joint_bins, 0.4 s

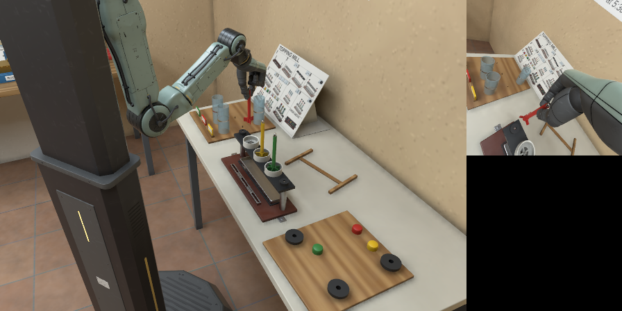R joints 20 -1 121 8 -83 -11, 531 -114 280, 1 0 -100, 99 -13 1, 0, tips 20 43 148, 22 69 150, 8 54 75, -13 51 68. Torso joints 823. Base. Camera -599 -684 898, 71 40 -58, 48 -88 -2

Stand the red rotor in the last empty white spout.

165 110 154 141 117 111 0 128 128 128 128 128 128 128 128 128 128 128 128 128 128 128 128
